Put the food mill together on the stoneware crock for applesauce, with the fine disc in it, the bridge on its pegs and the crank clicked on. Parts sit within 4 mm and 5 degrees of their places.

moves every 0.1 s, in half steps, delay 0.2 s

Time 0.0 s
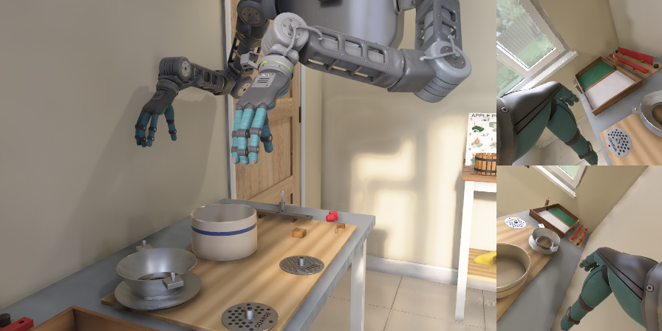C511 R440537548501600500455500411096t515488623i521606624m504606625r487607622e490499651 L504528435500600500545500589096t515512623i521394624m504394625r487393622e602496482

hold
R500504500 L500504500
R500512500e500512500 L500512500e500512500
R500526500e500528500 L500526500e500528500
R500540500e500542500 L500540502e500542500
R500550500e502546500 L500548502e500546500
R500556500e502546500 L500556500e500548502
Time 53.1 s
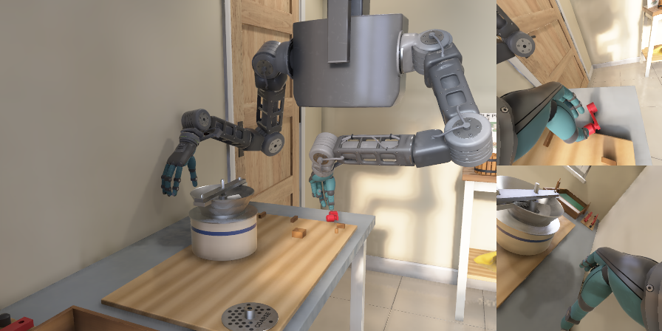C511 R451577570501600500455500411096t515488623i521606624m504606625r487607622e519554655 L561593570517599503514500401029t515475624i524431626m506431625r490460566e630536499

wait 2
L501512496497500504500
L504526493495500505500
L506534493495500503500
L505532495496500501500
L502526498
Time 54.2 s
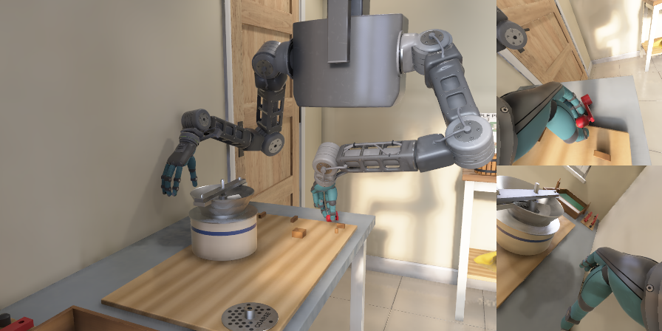C511 R451577570501600500455500411096t515488623i521606624m504606625r487607622e519554655 L562602569514599499514497401029t515475624i524431626m506431625r490460567e632537501

Lt500494500i500506500m500505500
hold
Li500506500m500505500
Lt500495500i500506500m500505500
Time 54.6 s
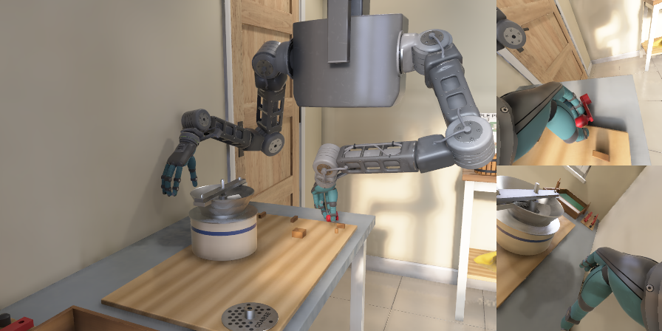C511 R451577570501600500455500411096t515488623i521606624m504606625r487607622e519554655 L562602569514599499514497401021t515471625i524435626m506435625r490460566e632537501

Lt500497499i500503499m500501499r500500499
Lt501491497i499505498m500503498r500500498
Lt501484495i499507497m500506497r500500497
Lt502483494i499508497m500507497r500500497
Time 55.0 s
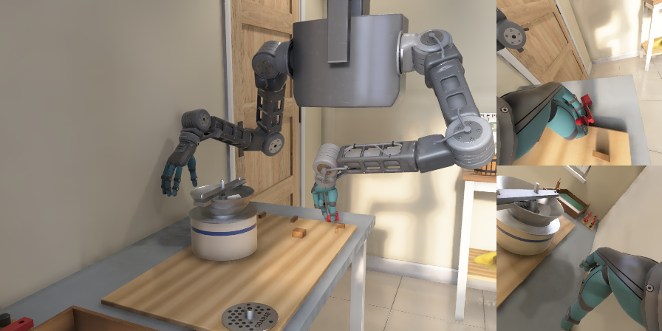C511 R451577570501600500455500411096t515488623i521606624m504606625r487607622e519554655 L562602569514599499514497401018t515470625i524437626m506437625r490460566e632537501

L498488500500500502500i499509497m500508497r500500497
L498464500501500506500t502484495r500500497
L491438492499500514500m499508497r500500497
L482420480497500526500r500500497
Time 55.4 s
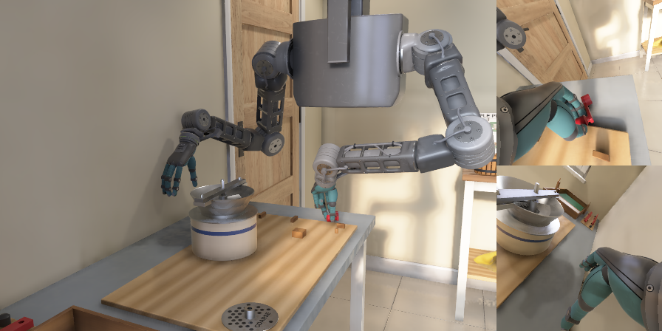C511 R451577570501600500455500411096t515488623i521606624m504606625r487607622e519554655 L562600569513599499514497401016t515468624i524438625m507437625r490460562e632536500

L466414465495500536500
L456418456494500540500r500499497
L445426448494500542500
L440432445494500542500
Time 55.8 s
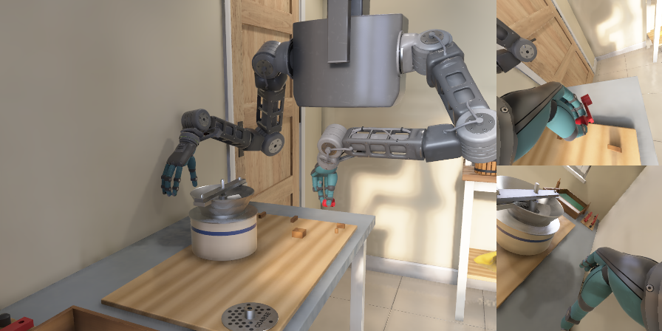C511 R451577570501600500455500411096t515488623i521606624m504606625r487607622e519554655 L557584564494600497514498401016t515468624i524438625m506437625r490460559e638530495

L438438443494500542500r500499499e518472483
L436442442494500542500e515474485
L435446440494500542500
L433448438494500542500r500499499
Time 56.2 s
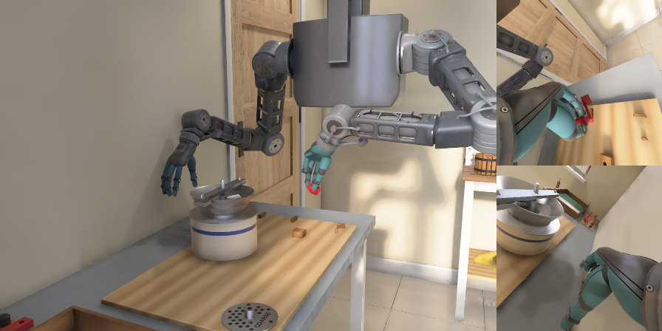C511 R451577570501600500455500411096t515488623i521606624m504606625r487607622e519554655 L542569551462592492515498401016t515468624i524438625m506437625r490458556e641525492

L431452435494500542500
L431454435494500540500
L429458437494500542500
L429460437494498542500
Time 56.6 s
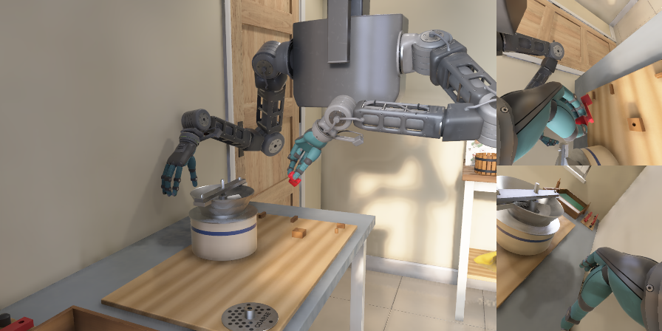C511 R451577570501600500455500411096t515488623i521606624m504606625r487607622e519554655 L529560540441580489515498401016t515468624i524438625m506437625r490457555e643523491

L428462434494498542500
L428464434494500542500
L426468434494500542500
L426470434494500542500
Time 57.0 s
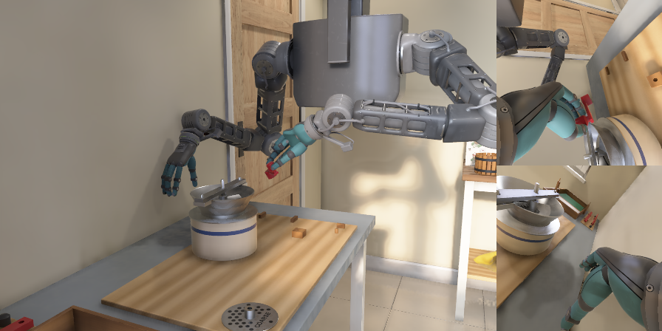C511 R451577570501600500455500411096t515488623i521606624m504606625r487607622e519554655 L513551527421559486516499401016t515468624i524438625m506437625r490457555e640525492

L424474432492500541500
L424480434492500541500
L434492442493500535500
L451506458494498527500
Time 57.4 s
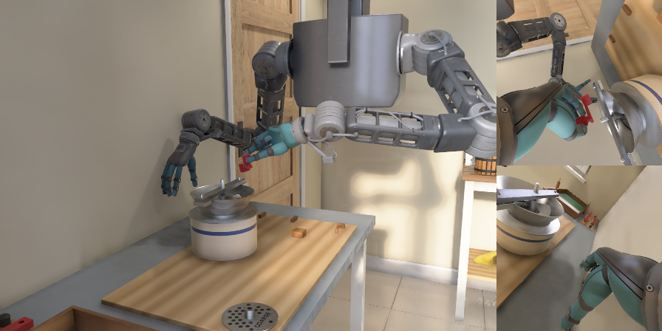C511 R451577570501600500455500411096t515488623i521606624m504606625r487607622e519554655 L498544513407534485516500401016t515468624i524438625m506437625r490457555e632533497

L473512474496498518500t503484495i498509497e475526523
L488508489
hold
hold
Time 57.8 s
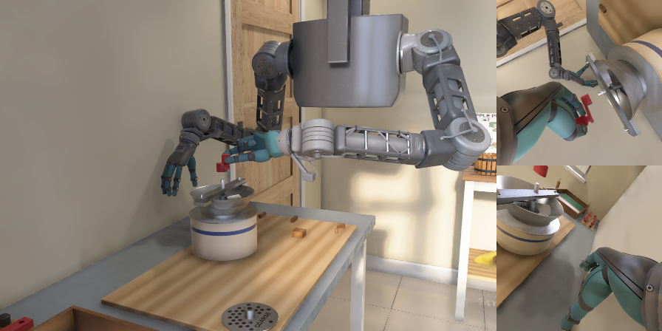C511 R451577570501600500455500411096t515488623i521606624m504606625r487607622e519554655 L488544506403517484517500401016t516468624i524438625m506438625r490457555e626539502

hold
hold
L502504500
L502508500
L504510501
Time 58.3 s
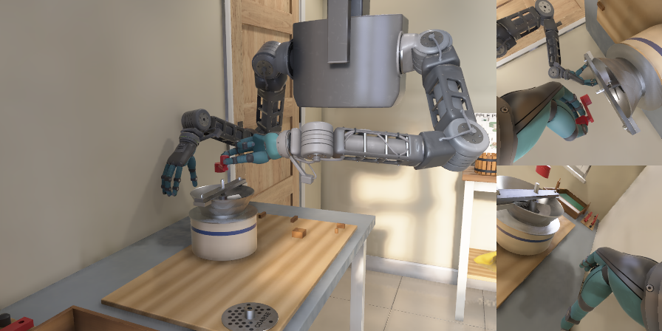C511 R451577570501600500455500411096t515488623i521606624m504606625r487607622e519554655 L488544506403517483517500401016t516468624i524438625m506438625r490457555e626539502

L504508501
L504508501
L504508501
L504510501502500500500
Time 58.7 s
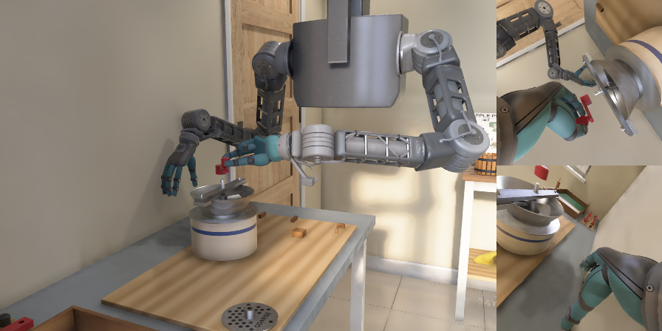C511 R451577570501600500455500411096t515488623i521606624m504606625r487607622e519554655 L489546506403517483517500401016t516468624i524438625m506438625r490457555e627540503

L504510501
L502510500m500506498
L500510500
L500510500
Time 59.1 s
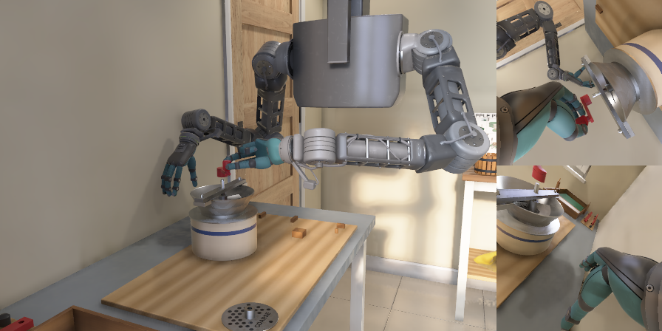C511 R451577570501600500455500411096t515488623i521606624m504606625r487607622e519554655 L490548506403517484517501401016t516468624i524438625m506438625r490457555e628541504

L500510500
L500510502
L498512502
L498512502
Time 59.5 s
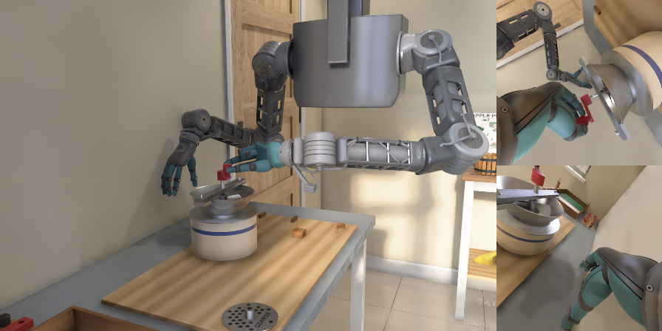C511 R451577570501600500455500411096t515488623i521606624m504606625r487607622e519554655 L490550506403517484517501401016t516468624i524438625m506438625r490457555e627542505

L500510502
L500510502
L500510502
hold
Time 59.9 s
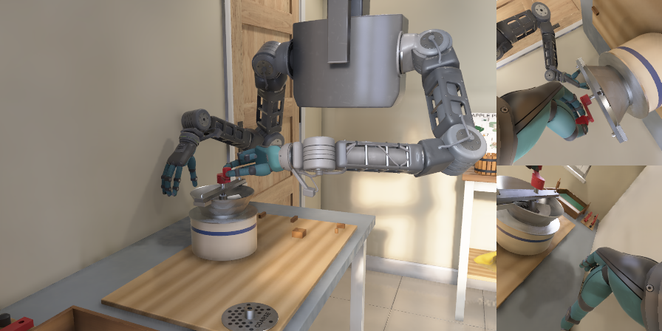C511 R451577570501600500455500411096t515488623i521606624m504606625r487607622e519554655 L490552506403517484517501401016t516468624i524438625m506438625r490457555e627543506

hold
Lt501488496i499507498m500505498
Lt500496499i500502499m500502499
Lt500501500i500499500m500499500
Lt500503500i500497500m500497500
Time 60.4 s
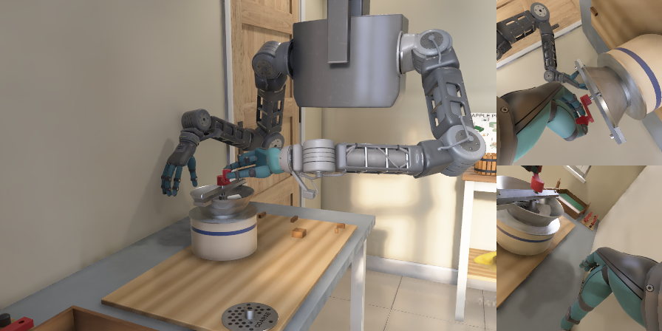C511 R451577570501600500455500411096t515488623i521606624m504606625r487607622e519554655 L489553506403517484517501401018t515470624i524437625m506437625r490457555e627543507

Lt500503500i500496500m500496500
hold
L500500500r500501503
Lt500501500r500501505
L500496500t500505500i500496500m500496500r500501506
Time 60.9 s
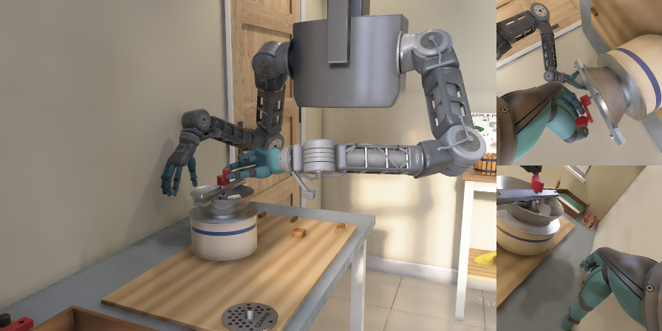C511 R451577570501600500455500411096t515488623i521606624m504606625r487607622e519554655 L489553506403517484517501401024t515472624i524433625m507433625r490457556e627543507

L500478500r500501506
L500460500502498498500r500501505e505478476
L498458502510492490500r500501504
L497470505517484479500
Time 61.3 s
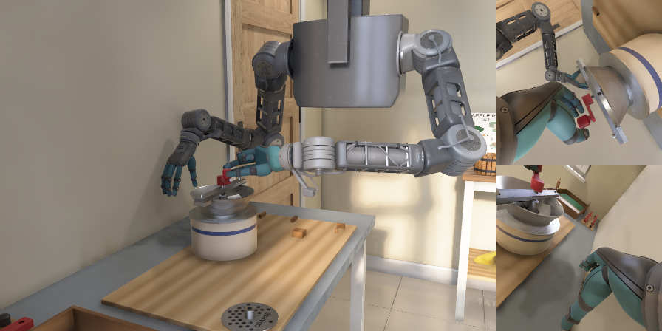C511 R451577570501600500455500411096t515488623i521606624m504606625r487607622e519554655 L489549507403518483517501401033t515477624i524429625m507430625r490459564e627541505

L494480509522480474500
L494482511524478474500t500495500i500504500m500504500
L492484511524478472500
L491484515524478472500i500504500m500504500
